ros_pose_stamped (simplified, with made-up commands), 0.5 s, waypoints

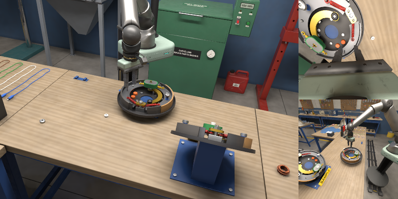R 459 -363 934, 0 0 -100, 16 -99 0, 36. Base. Camera 1275 -892 1507, -65 51 -56, 58 81 7
pose: {position: {x: 0.4594, y: -0.3633, z: 0.9344}, orientation: {x: -0.997, y: -0.078, z: 0.000, w: 0.002}}
gripper: {position: 0.0361}
base: {forward: 0.0000, left: 0.0000, turn_left: 0.000}

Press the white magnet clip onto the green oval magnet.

pose: {position: {x: 0.4637, y: -0.4772, z: 0.9144}, orientation: {x: -0.989, y: 0.146, z: -0.001, w: -0.001}}
base: {forward: 0.0001, left: 0.0001, turn_left: 0.000}
